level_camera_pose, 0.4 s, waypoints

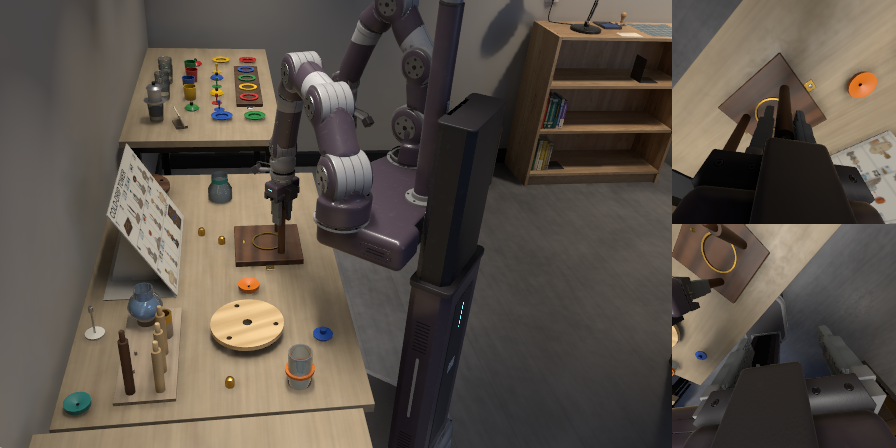R 59 811 1713, 0 100 0, 46 0 89, 94. L -102 961 1592, 0 100 0, -64 0 -77, 29. Base. Camera 1103, 3 52 85, 100 -6 0
R515703678500600500546500589094 L475740648500600500436500423029 B500500500

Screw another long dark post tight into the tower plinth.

L474740648500600499520499402029
